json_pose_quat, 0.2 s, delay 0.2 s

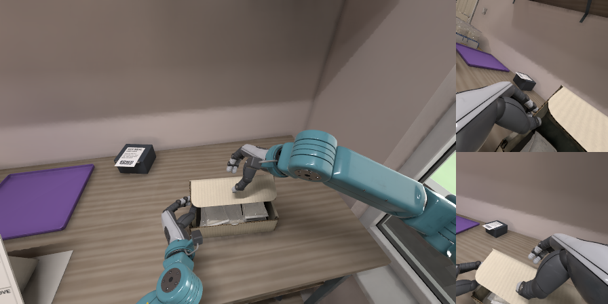R 479 -46 219, 1 50 -87, 100 6 4, 50, tips 15 15 124, 21 79 125, 4 80 126. L 486 75 113, 84 -47 -27, -49 -87 -1, 3, tips 15 -40 124, 22 -58 127, 4 -57 126. Base. Head -4 40. Camera 149 -6 583, 76 -6 -64, -7 -100 0
{"right": {"position": [0.479, -0.046, 0.219], "rotation": [0.173, -0.659, -0.707, -0.191], "gripper": 0.050, "thumb": [0.015, 0.015, 0.124], "index": [0.021, 0.079, 0.125], "middle": [0.004, 0.080, 0.126]}, "left": {"position": [0.486, 0.075, 0.113], "rotation": [0.149, 0.772, -0.201, 0.585], "gripper": 0.003, "thumb": [0.015, -0.040, 0.124], "index": [0.022, -0.058, 0.127], "middle": [0.004, -0.057, 0.126]}, "base": [0.000, 0.000, 0.000], "head": [-0.075, 0.697]}

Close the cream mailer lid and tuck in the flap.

{"right": {"position": [0.487, -0.038, 0.196], "rotation": [0.162, -0.668, -0.697, -0.205], "thumb": [0.015, 0.014, 0.125]}, "left": {"position": [0.486, 0.073, 0.111], "rotation": [0.156, 0.772, -0.207, 0.580], "gripper": 0.009, "thumb": [0.015, -0.037, 0.124], "index": [0.022, -0.062, 0.127], "middle": [0.004, -0.060, 0.127]}}
